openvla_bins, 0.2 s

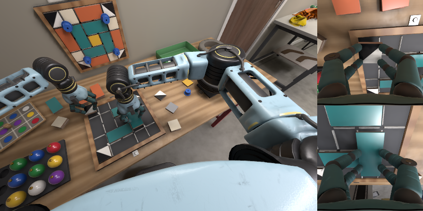R -118 44 520, 0 54 84, 87 -41 26, 32, tips 19 -23 130, 19 25 131, -19 24 131, -19 -23 131. L -339 7 546, 0 54 84, 91 -36 22, 32, tips 19 24 130, 19 -24 131, -19 -24 131, -19 24 131. Base. Head -14 57. Camera 532, 0 -54 -84

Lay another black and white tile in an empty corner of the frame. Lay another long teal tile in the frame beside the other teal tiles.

127 128 128 128 128 128 38 128 128 128 128 128 128 128 128 128 128 128 128 127 129 128 128 127 127 38 128 128 128 128 128 128 128 128 128 128 128 128 128 128 128 128 128
